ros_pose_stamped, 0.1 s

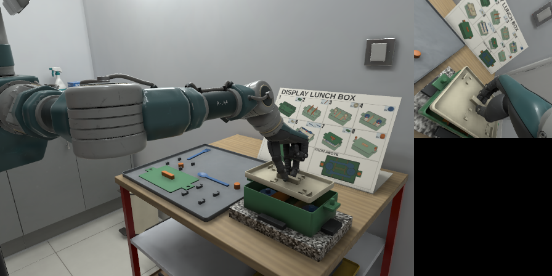R 437 -586 130, -4 -24 -97, 99 -13 -1, 7, tips 15 32 125, 24 55 126, 7 54 126, -10 43 56, -22 41 51. Base. Camera -190 -855 434, 73 61 -30, 63 -78 -4
pose: {position: {x: 0.4372, y: -0.5860, z: 0.1302}, orientation: {x: 0.745, y: 0.656, z: -0.092, w: 0.077}}
gripper: {position: 0.0072}
thumb: {thumb_x: 0.0151, thumb_y: 0.0323, thumb_z: 0.1247}
index: {index_x: 0.0236, index_y: 0.0547, index_z: 0.1257}
middle: {middle_x: 0.0069, middle_y: 0.0543, middle_z: 0.1258}
ring: {ring_x: -0.0100, ring_y: 0.0430, ring_z: 0.0557}
little: {little_x: -0.0217, little_y: 0.0414, little_z: 0.0511}
base: {forward: 0.0000, left: 0.0000, turn_left: 0.000}

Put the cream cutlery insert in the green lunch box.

pose: {position: {x: 0.4349, y: -0.5909, z: 0.1235}, orientation: {x: 0.746, y: 0.655, z: -0.097, w: 0.077}}
gripper: {position: 0.0000}
thumb: {thumb_x: 0.0153, thumb_y: 0.0465, thumb_z: 0.1206}
index: {index_x: 0.0223, index_y: 0.0487, index_z: 0.1235}
middle: {middle_x: 0.0054, middle_y: 0.0470, middle_z: 0.1225}
ring: {ring_x: -0.0104, ring_y: 0.0427, ring_z: 0.0557}
little: {little_x: -0.0210, little_y: 0.0406, little_z: 0.0518}
